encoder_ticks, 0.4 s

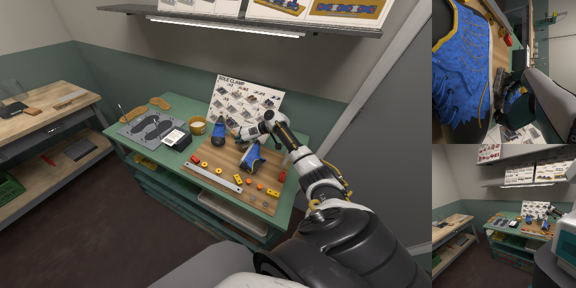R joints 20 48 75 85 -68 -107, 530 -479 79, 59 -12 -80, 21 98 0, 35, tips 14 22 124, 26 81 126, 5 62 121, -10 43 56, -22 42 51. Torso joints 415. Base. Head -30 45. Camera 65 -47 670, 61 -35 -71, -50 -87 0
2278,2593,2896,3016,1278,829,35,14,22,124,26,81,126,5,62,121,-10,43,56,-22,42,51,415,0,0,2048,1706,2559

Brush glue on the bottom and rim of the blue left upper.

2401,2565,2712,2992,1219,715,19,18,49,116,22,53,121,6,61,122,-10,43,56,-21,41,52,415,0,0,2048,1707,2559
